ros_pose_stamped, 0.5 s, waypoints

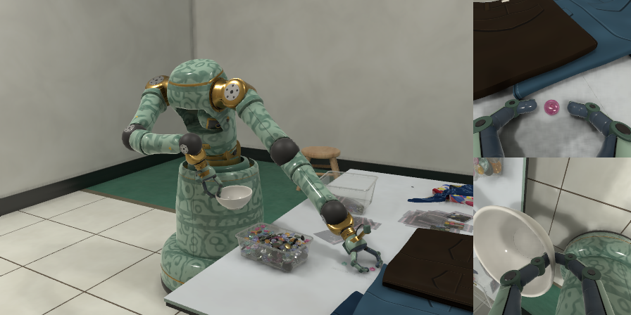R 337 228 99, -22 36 -91, 30 -86 -41, 0, tips 0 -4 94, 0 4 94. L 366 702 1, 34 73 -59, 91 -43 -1, 26, tips 0 19 84, 0 -18 85. Camera 1370 959 526, -82 -52 -24, -54 84 -1
right_pose: {position: {x: 0.3366, y: 0.2275, z: 0.0989}, orientation: {x: -0.961, y: -0.171, z: 0.080, w: 0.201}}
right_gripper: {position: 0.0000}
right_thumb: {thumb_x: 0.0000, thumb_y: -0.0038, thumb_z: 0.0944}
right_index: {index_x: 0.0000, index_y: 0.0038, index_z: 0.0943}
left_pose: {position: {x: 0.3656, y: 0.7022, z: 0.0009}, orientation: {x: -0.753, y: -0.476, z: -0.382, w: 0.246}}
left_gripper: {position: 0.0261}
left_thumb: {thumb_x: 0.0000, thumb_y: 0.0187, thumb_z: 0.0839}
left_index: {index_x: 0.0000, index_y: -0.0183, index_z: 0.0847}

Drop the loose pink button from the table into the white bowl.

right_pose: {position: {x: 0.3365, y: 0.2278, z: 0.0992}, orientation: {x: -0.961, y: -0.171, z: 0.081, w: 0.202}}
right_thumb: {thumb_x: 0.0000, thumb_y: 0.0251, thumb_z: 0.0625}
right_index: {index_x: 0.0000, index_y: -0.0313, index_z: 0.0563}
left_pose: {position: {x: 0.3649, y: 0.7015, z: -0.0008}, orientation: {x: -0.753, y: -0.477, z: -0.381, w: 0.246}}
left_gripper: {position: 0.0134}
left_thumb: {thumb_x: 0.0000, thumb_y: 0.0127, thumb_z: 0.0839}
left_index: {index_x: 0.0000, index_y: -0.0109, index_z: 0.0846}
